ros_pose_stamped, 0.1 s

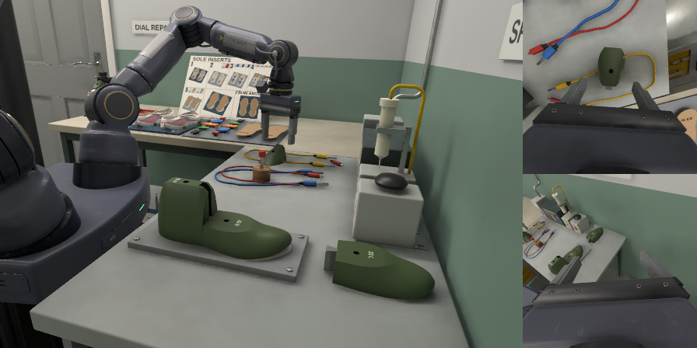R 341 -487 326, 77 35 -54, 40 -92 -3, 110. L 488 300 70, -1 -1 -100, -79 61 0, 85. Camera 498 -640 301, -5 94 -34, 100 7 3
right_pose: {position: {x: 0.3406, y: -0.4871, z: 0.3265}, orientation: {x: -0.862, y: -0.171, z: -0.466, w: 0.108}}
right_gripper: {position: 0.1100}
left_pose: {position: {x: 0.4878, y: 0.3003, z: 0.0703}, orientation: {x: 0.441, y: -0.897, z: 0.001, w: 0.004}}
left_gripper: {position: 0.0848}

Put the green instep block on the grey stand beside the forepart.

right_pose: {position: {x: 0.3406, y: -0.4871, z: 0.3264}, orientation: {x: -0.861, y: -0.171, z: -0.466, w: 0.109}}
left_pose: {position: {x: 0.4876, y: 0.2992, z: 0.0637}, orientation: {x: 0.442, y: -0.897, z: 0.001, w: 0.004}}
